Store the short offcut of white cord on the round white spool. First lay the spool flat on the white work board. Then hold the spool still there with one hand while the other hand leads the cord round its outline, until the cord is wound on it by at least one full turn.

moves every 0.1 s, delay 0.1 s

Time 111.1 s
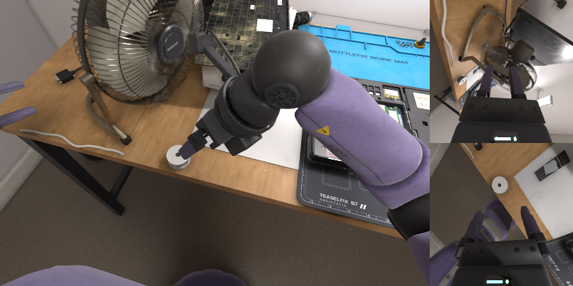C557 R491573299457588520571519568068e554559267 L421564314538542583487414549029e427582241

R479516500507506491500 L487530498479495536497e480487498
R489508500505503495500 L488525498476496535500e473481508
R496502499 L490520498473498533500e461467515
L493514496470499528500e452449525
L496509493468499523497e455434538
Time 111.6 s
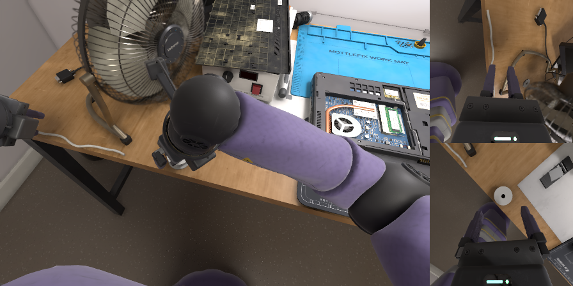C557 R481581300474591533578500562068e543559270 L415581314488582556533450580021e414573241

L497503493472498517500e470436540
L498499494480498511500e485449532
L499497495489499506500e494467520
hold
hold
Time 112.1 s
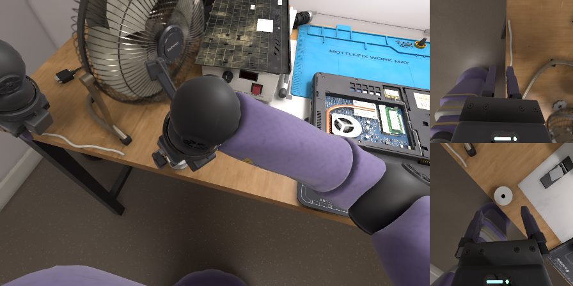C557 R481581300474591533578500562068e543559270 L413584311460590516538500592018e400545257

hold
hold
hold
R501500498 L501498497
hold
hold
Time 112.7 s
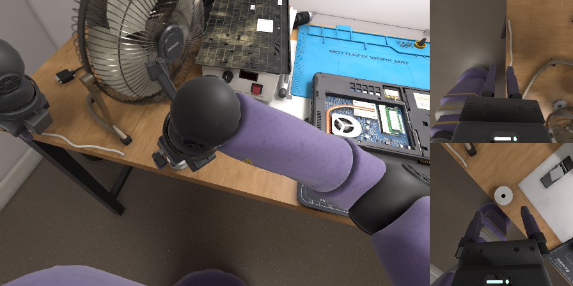C557 R485583302474591533578500563068e547561273 L417585314461591516538500592018e404547259

R501500499 L500500498
R500506502 L499504502
R498515505 L499510507
R496524508 L498519513
R495529510500500500490 L495524516
R495525508 L494521513
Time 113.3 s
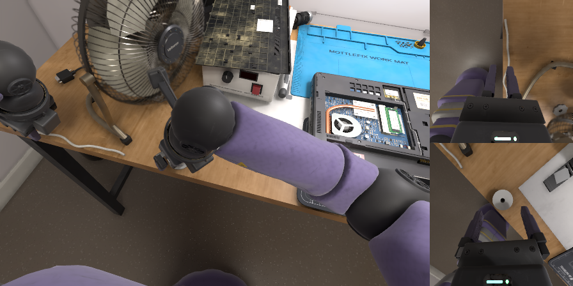C557 R484588304474591533578500563068e546563272 L417589317461591516538500592018e405543263

R496517505 L497517508
R498509502 L497513503
L497510500
L498505499
hold
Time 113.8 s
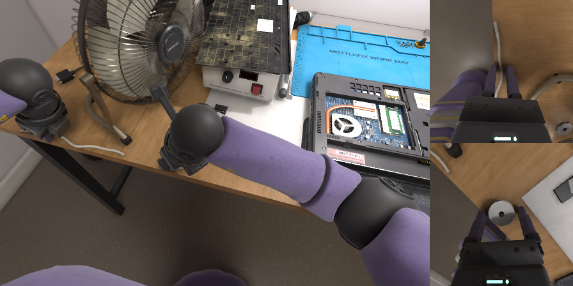C557 R482598308474591532578500563058e545565270 L414600322461591516538500592018e407548265

hold
hold
R500499499
hold
R500499499
hold
R500499499
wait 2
L500501499
R500499499501500500496 L500499499500500500496
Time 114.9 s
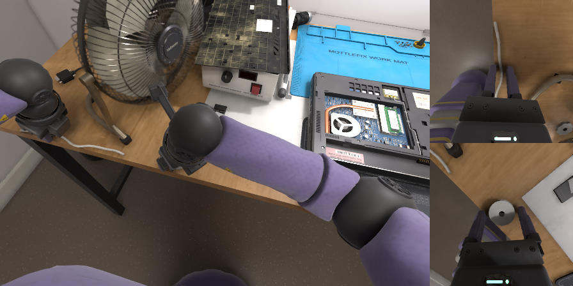C557 R481598308474591533578500563058e544565271 L413600323461591516538500592018e407549265

hold
L500499498500500500496
R501499498500500500496 L500499497500500500496
hold
R501499498500500501496 L500499497500500501497
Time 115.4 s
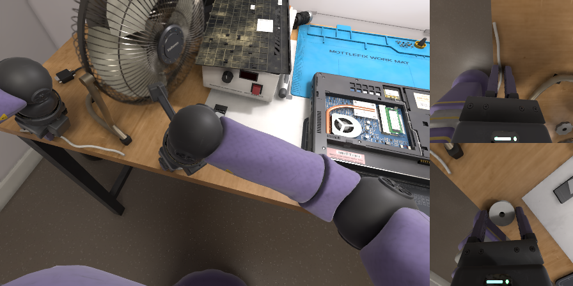C557 R477597305474591533578499562050e540564268 L410598320462591516539500592010e403547262

hold
R501499499500500500496 L500499498500500500497
hold
R500499499500500500496
hold
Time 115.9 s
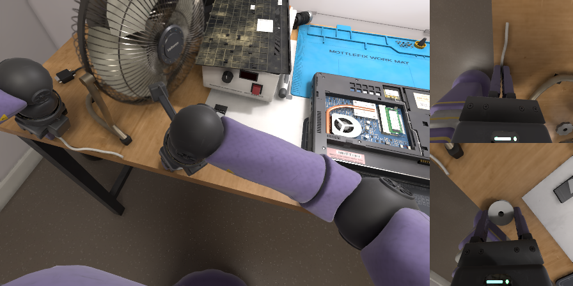C557 R481598308474591533578500563043e544565270 L414600322461591516539500592004e407549265

R501499499500500500496
L500499498501500500505
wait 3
R501499498500500500505
hold
hold
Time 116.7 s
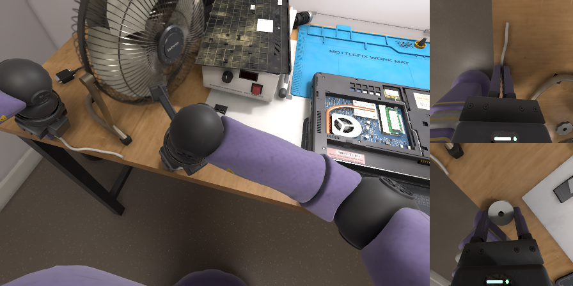C557 R481598308474591533578500563043e544565270 L414600322461591517539500592004e407548265

R500500499
hold
hold
R501499499
hold
R502499499
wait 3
R501491499 L500492497
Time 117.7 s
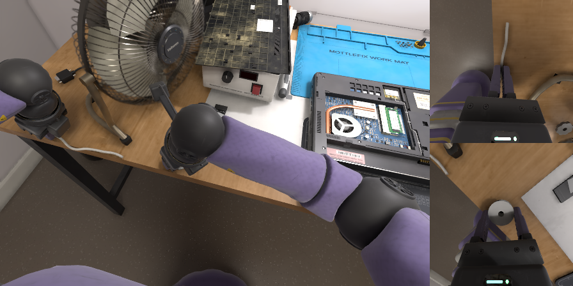C557 R482598308474591533578500563043e545565270 L414600322461591517539500592004e407548265

R504483500500501500500 L502484494500499500500
R520483505500507500500 L510478483500497501500
R538487512500513500500 L520476473501495503500
R549493516501517500500 L530478469501494502500
R550499517501517500500 L534483470501493501500
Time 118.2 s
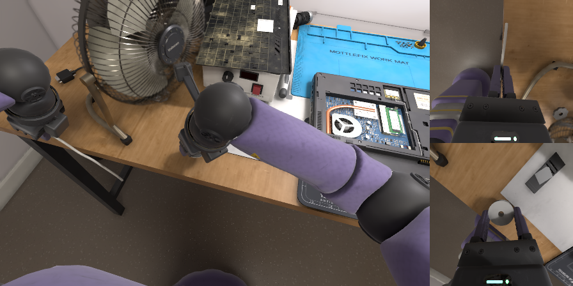C557 R493591312478591536586500552043e550563271 L420590315458589516534499594004e405541264

R540504513500514500500 L534490476500493500500e510527510
R528509509500510499500 L533494483500494498500e513520517
R521511507500507499500 L533495488500495497500e512504522
R513509503500504500500 L534493490500496496500e513492526
R505509500 L535490492500496495500e515488528
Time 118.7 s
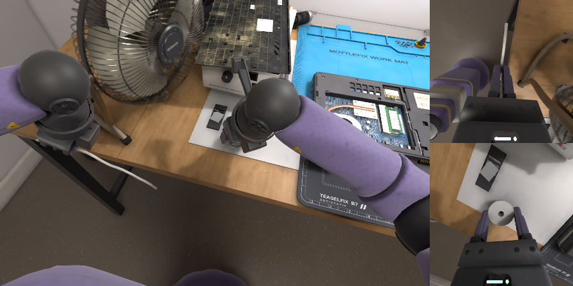C557 R506593316487591540595500532043e556562264 L434584303459590512524498597004e405545268

R500508498 L536489494500495494500e517490528
L540487498500494491500e521493528
L541486502501494490500e522494526
L532489503501495492500e519493520
L520493501501497495500e511494512
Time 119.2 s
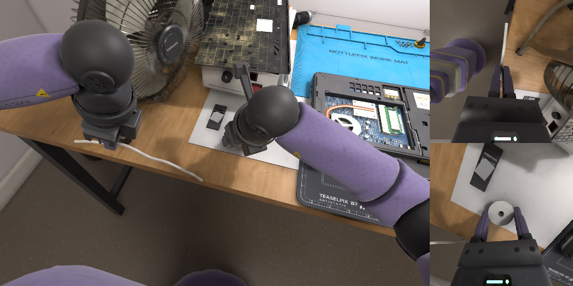C557 R510598319486591540595500532043e560565266 L458579305470595509513494599004e418542285

L510497500
hold
hold
hold
hold
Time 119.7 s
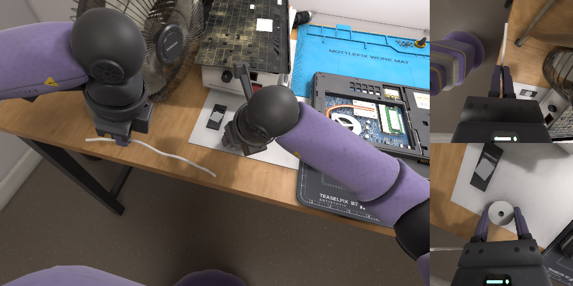C557 R506596316487591540595500532043e556563263 L458576302473596509512494599004e417538285

hold
hold
hold
hold
hold
